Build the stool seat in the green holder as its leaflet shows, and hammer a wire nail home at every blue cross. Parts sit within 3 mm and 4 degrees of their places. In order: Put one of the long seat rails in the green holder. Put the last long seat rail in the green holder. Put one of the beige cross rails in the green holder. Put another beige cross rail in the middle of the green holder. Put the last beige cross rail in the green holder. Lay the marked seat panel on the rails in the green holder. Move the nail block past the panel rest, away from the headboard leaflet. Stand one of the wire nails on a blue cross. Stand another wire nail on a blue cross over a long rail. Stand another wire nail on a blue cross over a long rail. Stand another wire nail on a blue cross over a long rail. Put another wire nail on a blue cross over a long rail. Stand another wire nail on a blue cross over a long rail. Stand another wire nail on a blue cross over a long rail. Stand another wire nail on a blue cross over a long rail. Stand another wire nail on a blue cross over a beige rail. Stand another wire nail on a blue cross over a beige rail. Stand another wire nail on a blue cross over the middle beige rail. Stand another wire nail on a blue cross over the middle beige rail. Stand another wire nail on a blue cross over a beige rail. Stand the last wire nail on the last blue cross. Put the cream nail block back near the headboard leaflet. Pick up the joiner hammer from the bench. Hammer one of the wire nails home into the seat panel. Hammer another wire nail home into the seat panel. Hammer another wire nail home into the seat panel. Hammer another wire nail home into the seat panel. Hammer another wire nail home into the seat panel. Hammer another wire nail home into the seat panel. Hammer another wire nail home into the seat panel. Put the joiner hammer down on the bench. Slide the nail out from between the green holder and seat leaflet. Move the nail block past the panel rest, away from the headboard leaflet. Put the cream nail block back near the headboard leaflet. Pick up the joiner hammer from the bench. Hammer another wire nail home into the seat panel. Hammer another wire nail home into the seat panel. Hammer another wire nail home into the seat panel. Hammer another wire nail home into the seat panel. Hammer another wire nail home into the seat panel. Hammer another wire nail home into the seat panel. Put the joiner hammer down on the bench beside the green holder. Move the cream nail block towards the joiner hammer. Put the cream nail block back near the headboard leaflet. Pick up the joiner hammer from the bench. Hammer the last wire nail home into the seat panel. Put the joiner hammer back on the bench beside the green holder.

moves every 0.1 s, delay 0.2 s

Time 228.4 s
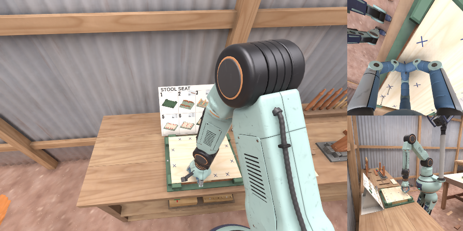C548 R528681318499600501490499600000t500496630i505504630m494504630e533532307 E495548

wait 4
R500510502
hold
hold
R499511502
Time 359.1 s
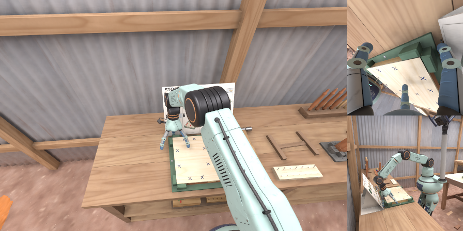C548 R499680366504591458582520553142t500418646i570542648m429541646e522571327 E495548

R482501498i503498498
R482501499i503498498
R482501499
R482501498
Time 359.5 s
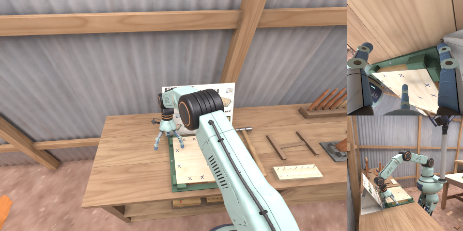C548 R491680365504591458582521553142t500418646i571542647m429541646e518573326 E495548

R482501498
R482501499
R482500499i501500500
R483500498
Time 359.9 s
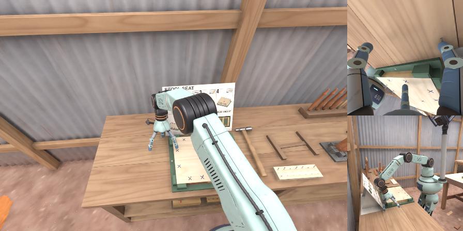C548 R484680364504591458582521553142t500418646i572540646m429541646e514576325 E495548

R485501498i500501500
R490501499i499500500
hold
hold
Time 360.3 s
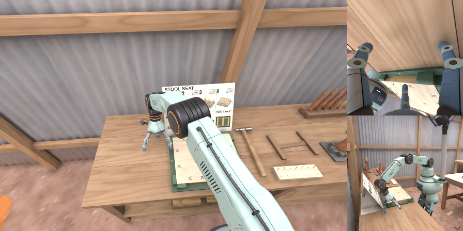C548 R476680363504591458582521553142t500418646i573542646m429541646e510579324 E495548

Ri499499501
hold
Ri499499501
hold
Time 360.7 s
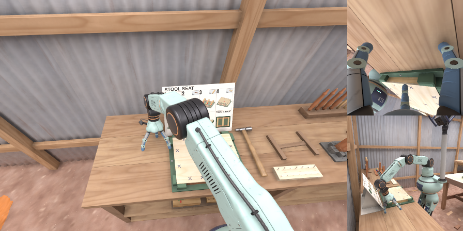C548 R475680363504591458582521553142t500418646i572542646m429541646e509580324 E495548

hold
R500495499t500512500m511494500
R499489499t500513500
R492483500t500511500m510494500
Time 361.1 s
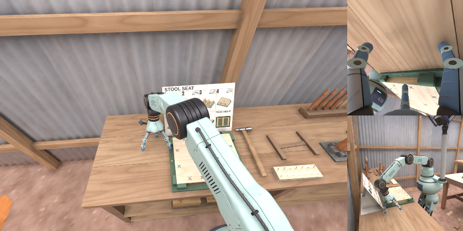C548 R475680363504591458582521553142t500418646i572541646m429541646e509580324 E495548

R486480500500498500500t500507500m510495500
R487486500501492502500t500505500m510494500
R491493502503486503500t500505500m510494500
R495498504503483504500t500504500m510494500
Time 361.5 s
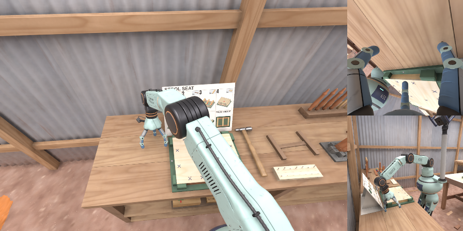C548 R472675363504591458582521554130t500431647i571541647m441534647e508577322 E495548

R497500504503483504500t500504500m510494500
R498501503504483504500t500505500m510494500
R498500504504482504500t500505500m510494496
R498500504503483504500t500505500m510494492
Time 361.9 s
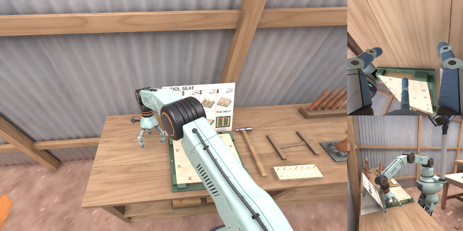C548 R469672364508593464565523572115t500438647i571541647m454526647e506576321 E495548

R497500504503483504500t500505500m511494488
R497500503504482505500t500505500m511494489
R498501503504483505500t500505500m510494493
R498500504504483504500t500505500m509495497
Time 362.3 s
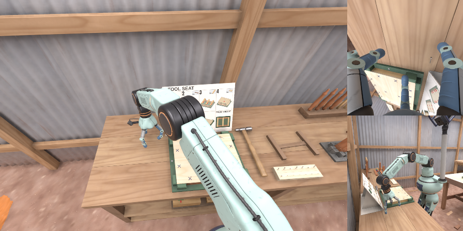C548 R468672366511595471542522588101t500444647i571541647m468518639e504574319 E495548

R498500504504483504500t500505500m511494499
R498500503503483504500t500506500m511494500
R498500504503483504500t500510496m504498500
R498500504504483504500t500511491m504497500
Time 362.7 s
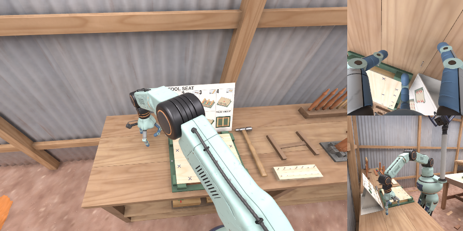C548 R467672368511597480516518597088t500450647i571541647m479512633e504570318 E495548

R498501503504482504500t500511489m502499500
R498501503503482504500t500512490
R497500504503483504500t500510494
R498500504504483505500t500506497
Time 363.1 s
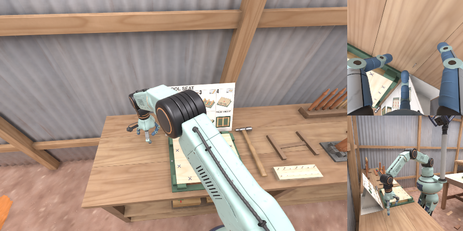C548 R466673370509599488488513598074t500463639i571541647m486508633e504567316 E495548

R498500503504483505500
R498500503503483504500
R498501504503484503500
R500502504503487503500t500500502i496498501m503498498
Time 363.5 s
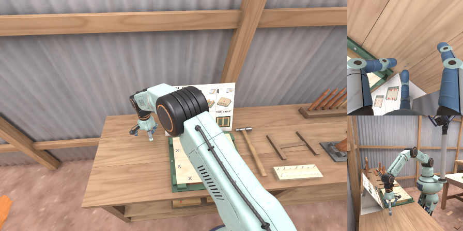C548 R465673372505600495462506592067t500472633i571541647m487508633e505563315 E495548

R501503505502491503500t500501504i480489506m511494492
R503505506501495502500t500495504i491495500m499500500
R504508507501497501500t500501498i493496498m497502502
R505508507i499500496m494503504
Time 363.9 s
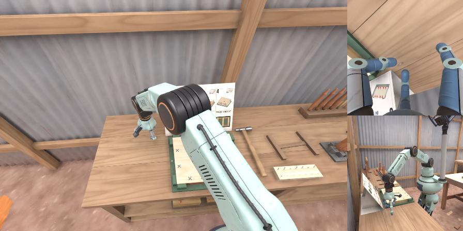C548 R464673374501600499444501583061t500472635i566538648m490506631e506562315 E495548

R505508507500500500500t500504497i495497498
R504507507t500503499i491495500
R504507507i490494500
R505508507t500492504i490494500
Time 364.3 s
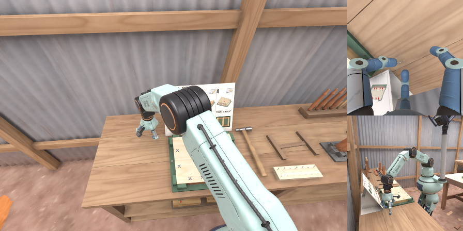C548 R466677377500600500442500581056t500473633i557533647m487507632e507565317 E495548

R505507506t500489505i490494500
R503504503i490494499
Ri490494495
Rt500499500i490494491
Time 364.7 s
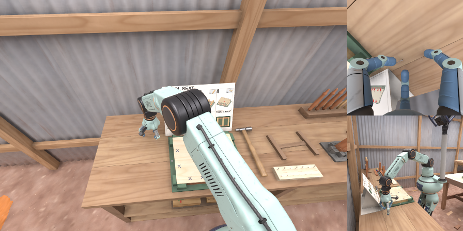C548 R468680379500600500442500581049t500471635i547527647m487507632e507568319 E495548

Ri488493487
Ri489494490
Ri490494494
Ri491495498
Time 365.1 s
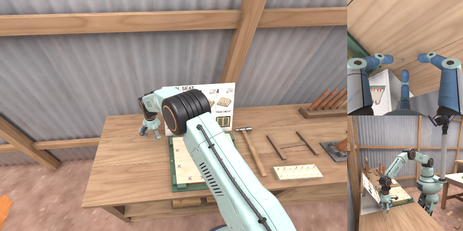C548 R469680380500600500442500582042t500464637i531518638m487507632e507568319 E495548

Ri489494500
Rt500503499i493496499m502499499
Rt500515491i490494493m512493492
Rt500509495i496498500m500500501
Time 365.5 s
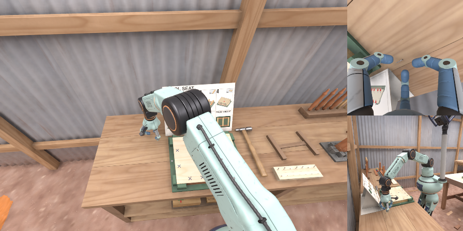C548 R468680380500600500442500582033t500464637i520511633m487507632e507568319 E495548

Rt500511498m497502502
Rt500504500i501501502m497502502
Rt500511495i490494492m510495492
Rt500506500i500500501m498501501
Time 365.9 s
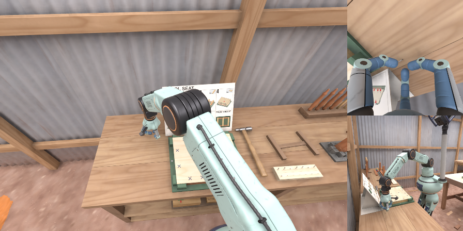C548 R468680380500600500442500582018t500475632i513507631m490505631e507568319 E495548

Rt500505501
Rt500502501i498499501m499501501
Rt500501501i502501502m497502502
Ri502501501
